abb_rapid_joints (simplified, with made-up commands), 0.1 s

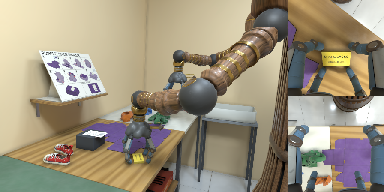R joints 59 75 -95 126 75 -94 22, 540 -225 237, 0 0 -100, 71 71 0, 195, tips 0 -110 179, 109 0 179, 0 109 179, -109 0 179. L joints 63 59 -107 103 56 -82 34, 595 282 18, 0 0 -100, -97 23 0, 102, tips 0 61 179, 60 0 179, 0 -60 179, -61 0 179. Torso joints 401. Base. Camera 206 1184 471, 37 -91 -16, -92 -38 3
T_ROB_R: MoveAbsJ [58.7,75.2,-95.4,125.8,74.5,-94.4,22.2], v10, fine, tool0;
T_ROB_R: g_MoveTo 195.4;
T_ROB_R: Set_thumb [0.0,-109.6,178.9];
T_ROB_R: Set_index [109.4,0.0,179.0];
T_ROB_R: Set_middle [0.0,109.4,179.0];
T_ROB_R: Set_ring [-109.4,0.0,179.0];
T_ROB_L: MoveAbsJ [62.5,59.0,-106.8,102.6,55.6,-82.3,33.6], v10, fine, tool0;
T_ROB_L: g_MoveTo 101.9;
T_ROB_L: Set_thumb [0.0,61.2,179.0];
T_ROB_L: Set_index [60.3,0.3,178.5];
T_ROB_L: Set_middle [-0.3,-60.3,178.7];
T_ROB_L: Set_ring [-61.0,0.2,178.6];
Set_torso [401.2];
Set_base [0.0,0.0,0.0];

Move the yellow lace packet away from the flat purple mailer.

T_ROB_R: MoveAbsJ [58.7,75.3,-95.4,125.8,74.6,-94.4,22.3], v10, fine, tool0;
T_ROB_L: MoveAbsJ [62.4,58.9,-106.9,102.4,55.6,-82.3,33.5], v20, fine, tool0;
T_ROB_L: g_MoveTo 99.7;
T_ROB_L: Set_thumb [0.0,57.7,178.5];
T_ROB_L: Set_index [57.1,0.2,178.3];
T_ROB_L: Set_middle [-0.2,-57.1,178.4];
T_ROB_L: Set_ring [-57.5,0.1,178.3];
Set_base [0.0,-0.1,0.0];
